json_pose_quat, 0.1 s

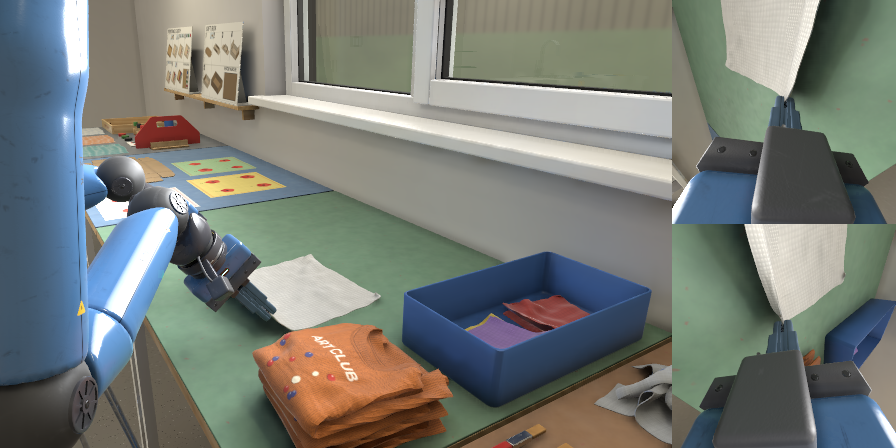R 343 -38 828, 63 -1 -77, 77 -1 63, 2. L 345 191 829, 63 0 -77, -77 1 -63, 2. Base. Camera 38 -713 1209, 52 80 -32, 84 -54 0
{"right": {"position": [0.343, -0.038, 0.828], "rotation": [0.240, 0.669, 0.662, 0.237], "gripper": 0.002}, "left": {"position": [0.345, 0.191, 0.829], "rotation": [0.237, -0.663, 0.670, -0.238], "gripper": 0.002}, "base": [0.000, 0.000, 0.000]}

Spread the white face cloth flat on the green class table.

{"right": {"position": [0.343, -0.037, 0.828], "rotation": [0.241, 0.669, 0.663, 0.235], "gripper": 0.003}, "left": {"position": [0.346, 0.191, 0.829], "rotation": [0.237, -0.663, 0.669, -0.237], "gripper": 0.001}}
